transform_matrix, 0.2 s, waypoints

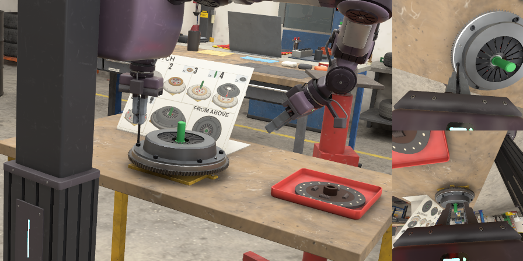R 351 -272 987, 0 70 -71, -100 0 0, 30. L 311 112 933, 0 0 -100, 30 -96 0, 6. Base. Camera -891 -815 1296, 83 51 -24, 54 -84 9
right matrix: -0.001 -1.000 0.004 0.351 -0.709 0.003 0.705 -0.272 -0.705 -0.002 -0.709 0.987; gripper: 0.030
left matrix: 0.955 0.296 0.001 0.311 0.296 -0.955 0.005 0.112 0.002 -0.004 -1.000 0.933; gripper: 0.006
base: 0.000 0.000 0.000

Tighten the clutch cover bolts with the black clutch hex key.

right matrix: 0.000 -1.000 0.004 0.351 -0.709 0.003 0.705 -0.272 -0.705 -0.003 -0.709 0.987
left matrix: 0.976 0.220 0.008 0.311 0.220 -0.976 -0.004 0.112 0.007 0.005 -1.000 0.934; gripper: 0.000
